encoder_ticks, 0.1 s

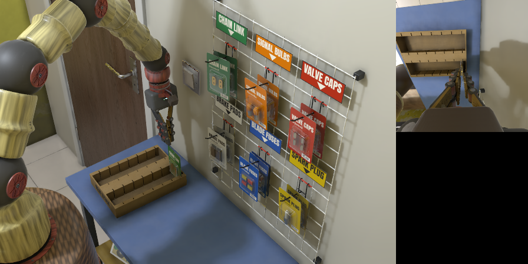R joints -41 36 32 73 -13 44 -51, 532 378 170, 3 -18 -98, 98 20 0, 7. Torso joints 407. Base. Camera 133 -851 1249, 29 71 -64, 92 -39 -1
1583,2456,2413,2884,1902,2550,1466,7,407,0,0,2048

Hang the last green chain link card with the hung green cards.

1583,2458,2413,2883,1901,2549,1467,8,407,0,0,2048
